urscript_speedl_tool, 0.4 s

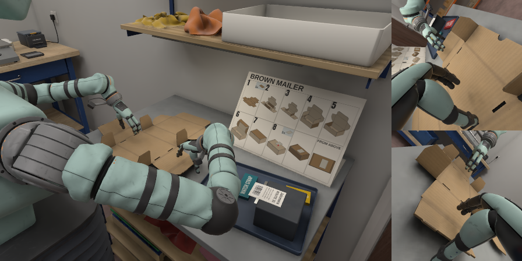R -31 578 727, -12 98 13, -67 -18 72, 81, tips 12 -10 103, 17 89 104, 3 89 105. L -273 548 909, 10 99 9, -83 4 56, 59, tips 13 -4 105, 18 -75 106, 3 -77 106. Base. Camera 1415, 0 52 85, 100 1 0

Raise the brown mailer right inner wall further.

speedl(in_tool([-0.014, 0.013, 0.005, -0.30, 0.03, -0.16]), a=5) # right
rq_move(11) # right
set_thumb([0.000, 0.010, 0.003]) # right
set_index([0.000, -0.014, 0.003]) # right
set_middle([0.000, -0.009, -0.001]) # right
speedl(in_tool([0.047, -0.151, 0.096, -0.09, -0.09, 0.05]), a=5) # left
rq_move(127) # left
set_thumb([0.000, -0.014, 0.000]) # left
set_index([0.000, 0.021, 0.000]) # left
set_middle([0.000, 0.021, 0.000]) # left
set_base([0.000, 0.000, 0.000])
